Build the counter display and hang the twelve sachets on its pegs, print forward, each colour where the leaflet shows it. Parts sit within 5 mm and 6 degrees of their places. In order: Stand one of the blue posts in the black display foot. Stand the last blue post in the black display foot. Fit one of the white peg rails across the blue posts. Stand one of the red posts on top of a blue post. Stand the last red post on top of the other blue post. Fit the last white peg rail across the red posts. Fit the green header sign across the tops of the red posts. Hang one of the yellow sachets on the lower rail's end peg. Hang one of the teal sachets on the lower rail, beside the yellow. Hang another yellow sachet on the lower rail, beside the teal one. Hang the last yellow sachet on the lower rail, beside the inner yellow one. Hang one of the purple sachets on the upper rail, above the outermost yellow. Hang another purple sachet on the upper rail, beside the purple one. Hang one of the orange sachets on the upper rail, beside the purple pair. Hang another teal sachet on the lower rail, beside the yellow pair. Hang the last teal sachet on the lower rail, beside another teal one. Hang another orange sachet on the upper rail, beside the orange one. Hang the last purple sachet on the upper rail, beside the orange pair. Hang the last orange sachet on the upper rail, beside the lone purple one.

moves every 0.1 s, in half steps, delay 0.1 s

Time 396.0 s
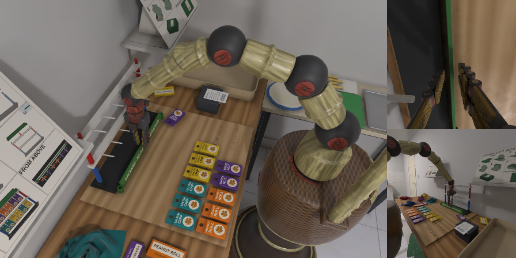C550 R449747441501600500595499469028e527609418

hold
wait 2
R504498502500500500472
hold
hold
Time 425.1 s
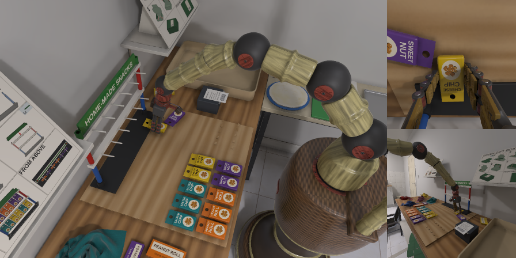C550 R464755475482598510470504405047e548619429

hold
R504490496
R506480494
R516468488
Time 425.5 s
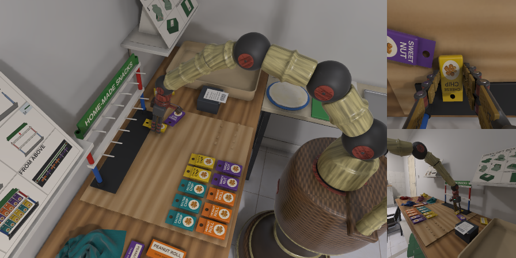C550 R464755474483598510470504405045e548619429

R531464479498500498500
R553474468496500494500
R571490460496500492500
R585500454494500490500
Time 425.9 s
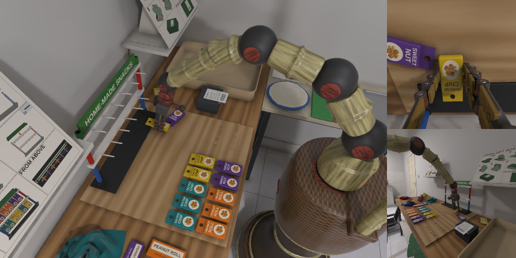C550 R472749470484598508470503405045e553610426

R587500451494500490500
R579502458494500490500
R565508466494500492500
R547514477
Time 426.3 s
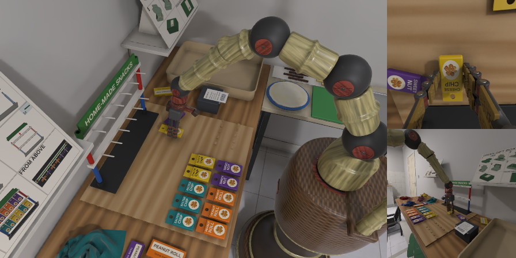C550 R488750461490599505470502405045e558603423

R534522485496500496500
R520522491
R510516496
R504506498
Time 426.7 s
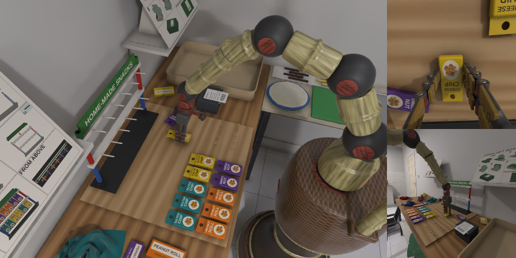C550 R493754458492600503470500405045e558604424

hold
hold
R502496498500500500513
hold
hold
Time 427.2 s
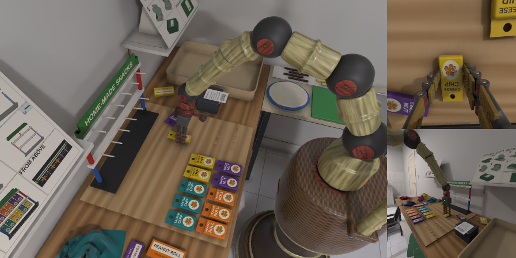C550 R494755458492600503470500405045e558605424

hold
hold
hold
hold
